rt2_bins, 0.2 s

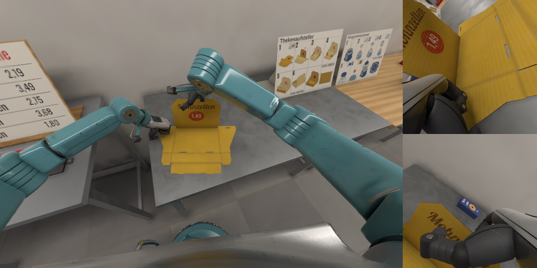R 557 -51 150, -1 0 -100, 99 -12 -1, 22, tips 70 22 91, 16 74 107, 6 43 72. L 543 125 1, 4 16 -99, -43 89 13, 6, tips 16 -20 106, 20 -42 64, 6 -40 64. Base. Camera 162 -9 500, 60 -7 -80, -12 -99 0

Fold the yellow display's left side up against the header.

0 128 128 128 128 128 128 197 128 128 128 128 128 128 128 128 128 129 125 119 128 128 128 239 128 128 128 128 128 128 128 128 128 128 128 128
